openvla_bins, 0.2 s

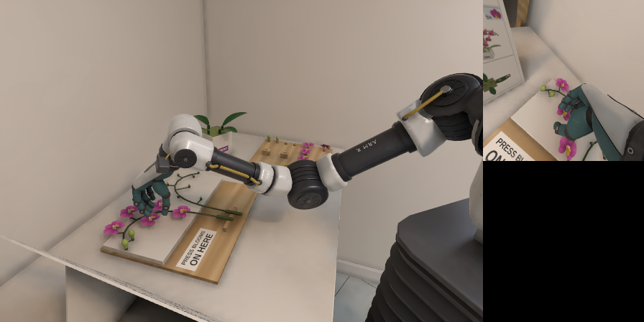R -217 125 683, 7 90 43, -99 2 12, 28, tips 15 25 124, 21 67 125, 4 68 125, -12 67 121, -27 69 109. Base. Camera 1333, 2 -89 -46

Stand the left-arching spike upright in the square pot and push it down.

140 126 133 122 103 113 64 128 130 128 128 125 128 128 126 128 128 127 128 128 128 128 128 128 128
